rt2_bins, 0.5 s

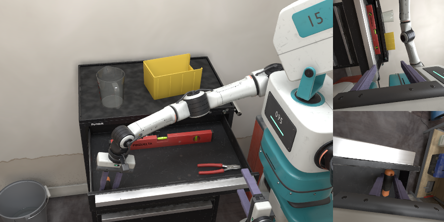R 697 -109 23, 26 2 -97, 97 0 26, 33. L 239 33 141, -1 -100 -1, 0 -1 100, 90. Camera 692 871 1123, -16 -78 -60, -98 18 3

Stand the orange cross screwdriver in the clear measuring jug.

0 117 97 187 132 116 93 208 128 128 128 128 128 128 76
